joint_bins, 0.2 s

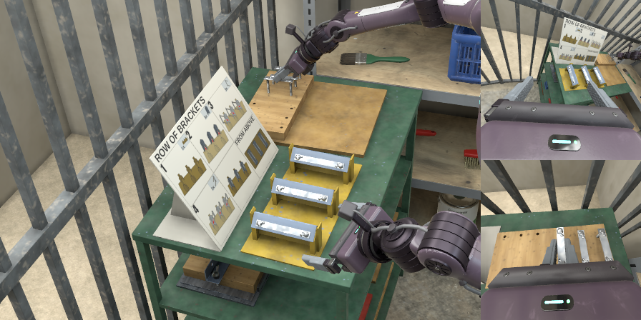R joints 56 59 -76 42 -21 7 -97, 659 -614 104, 71 -11 -70, -15 -99 0, 15. L joints -34 46 55 137 -69 8 -93, 410 282 340, 66 -55 -51, -46 -84 30, 110. Torso joints 862. Base. Camera 305 1174 1238, 21 -75 -62, -98 -20 -9

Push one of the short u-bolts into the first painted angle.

135 147 132 159 115 116 134 0 128 128 128 128 128 128 128 255 128 128 128 128
